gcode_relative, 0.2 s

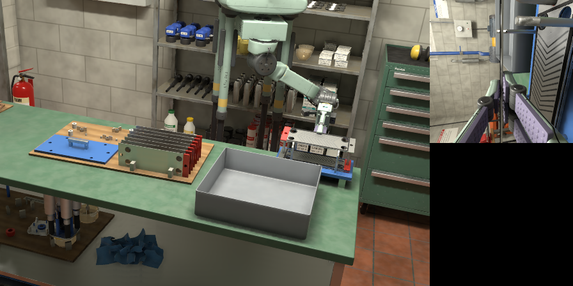R 761 117 149, 90 -39 -19, -17 8 -98, 3. Base. Camera 2414 -536 870, -90 14 -42, 13 99 7

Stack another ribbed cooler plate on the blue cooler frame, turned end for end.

G91 G1 X-0.7 Y0.6 Z-4.5 A0.0 B0.1 C-0.5 S0.0
